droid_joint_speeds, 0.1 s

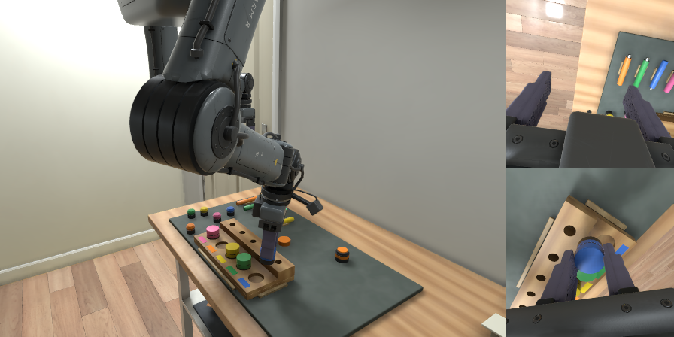R joints -35 15 -29 109 -4 -73 -99, 125 -111 104, -8 8 -99, -71 -70 0, 35. L joints -6 -2 25 106 4 -99 -29, 358 403 220, 0 0 -100, 0 -100 0, 94. Torso joints 758. Base. Camera -260 -663 527, 50 80 -32, 85 -53 -1

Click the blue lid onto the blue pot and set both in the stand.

[-0.22, 0.15, -0.04, -0.02, 0.02, 0.34, 0.06, 0.73, -0.02, -0.01, -0.01, 0.01, 0.00, 0.01, 0.00, 0.00, 0.000, 0.000, 0.000, 0.00]
